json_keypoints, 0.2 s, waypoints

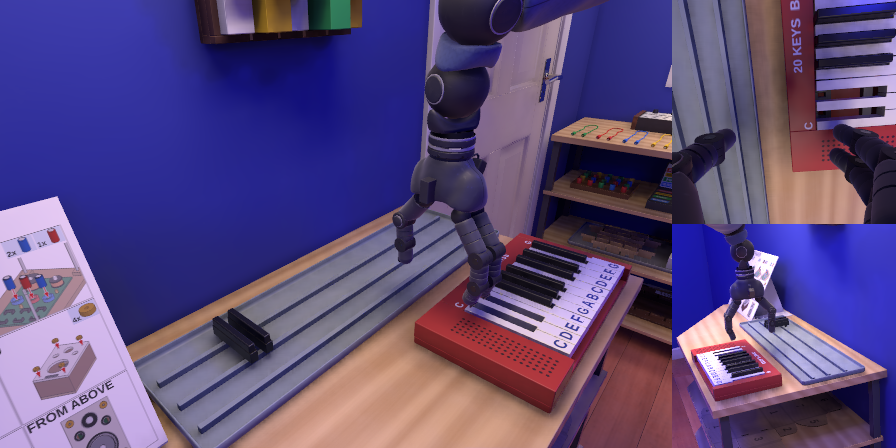R 747 -136 90, 0 0 -100, -100 8 0, 111, tips 0 -68 177, 15 66 178, -15 66 178. Base. Camera 442 356 438, 66 -61 -43, -69 -72 -3
{"arm": {"points": [746.7, -136.2, 210.3, 812.8, -141.3, 90.6, 681.7, -131.2, 90.0], "thumb": [0.0, -67.7, 176.7], "index": [15.2, 66.3, 178.2], "middle": [-15.2, 66.3, 178.0]}, "base": [0.0, 0.0, 0.000]}

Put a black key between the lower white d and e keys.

{"arm": {"points": [762.2, -86.3, 209.7, 830.2, -91.9, 90.9, 698.5, -80.7, 88.5], "thumb": [0.0, -68.4, 176.6], "index": [15.2, 66.6, 178.8], "middle": [-15.2, 66.7, 178.0]}}
